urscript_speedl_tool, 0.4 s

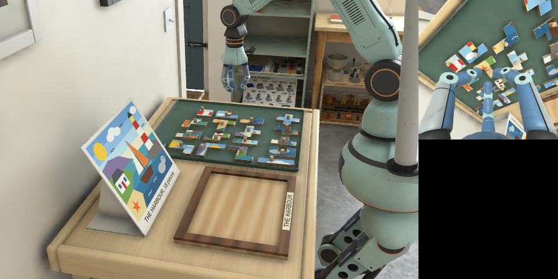R 81 582 1459, 0 100 0, 21 0 -98, 23, tips 0 -22 146, 16 9 146, -16 9 146. Base. Camera 729, 0 48 88, 100 1 0

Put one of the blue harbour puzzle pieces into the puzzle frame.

speedl(in_tool([-0.030, -0.067, 0.091, 0.00, 0.00, -0.27]), a=5)
rq_move(216)
set_thumb([0.000, 0.001, 0.009])
set_index([0.024, 0.015, 0.012])
set_middle([-0.024, 0.015, 0.012])
set_base([0.000, 0.000, 0.000])
